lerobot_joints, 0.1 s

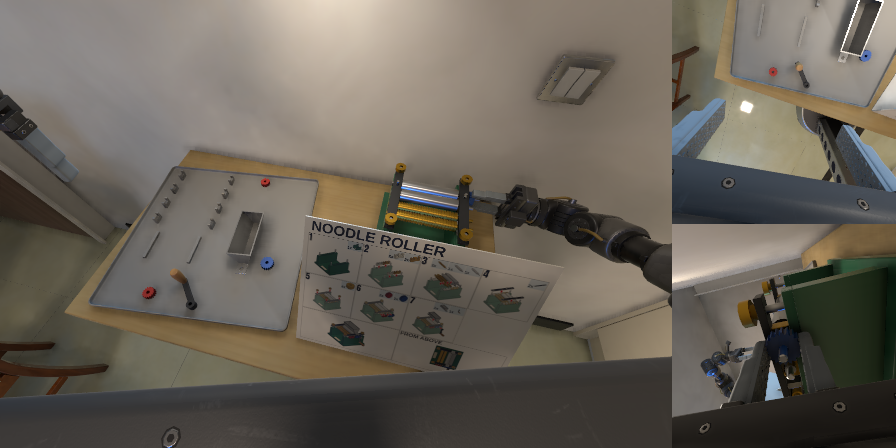R joints 39 56 -71 61 0 71 144, 548 -375 114, 32 95 0, 0 0 -100, 30. L joints 151 50 -135 118 -80 34 136, 419 398 397, 0 0 -100, -17 -98 0, 110. Torso joints 805. Base. Head -3 56. Camera 120 -6 669, 56 -3 -83, -5 -100 0
{"right_j1.pos": 39.1, "right_j2.pos": 55.8, "right_j3.pos": -70.6, "right_j4.pos": 60.6, "right_j5.pos": 0.4, "right_j6.pos": 71.5, "right_j7.pos": 144.3, "right_grip.pos": 27, "left_j1.pos": 150.5, "left_j2.pos": 50.4, "left_j3.pos": -134.7, "left_j4.pos": 117.6, "left_j5.pos": -80.1, "left_j6.pos": 33.6, "left_j7.pos": 135.6, "left_grip.pos": 100, "t1.pos": 805.0, "forward.pos": 0.0, "left.pos": 0.0, "turn_left.pos": 0.0, "pan.pos": -3.1, "tilt.pos": 56.0}

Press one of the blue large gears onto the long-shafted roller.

{"right_j1.pos": 39.6, "right_j2.pos": 55.3, "right_j3.pos": -71.1, "right_j4.pos": 61.7, "right_j5.pos": 0.1, "right_j6.pos": 70.0, "right_j7.pos": 144.1, "right_grip.pos": 0, "left_j1.pos": 150.4, "left_j2.pos": 50.6, "left_j3.pos": -135.0, "left_j4.pos": 117.2, "left_j5.pos": -80.2, "left_j6.pos": 33.4, "left_j7.pos": 134.9, "left_grip.pos": 100, "t1.pos": 804.9, "forward.pos": 0.0, "left.pos": 0.0, "turn_left.pos": 0.0, "pan.pos": -3.2, "tilt.pos": 56.0}
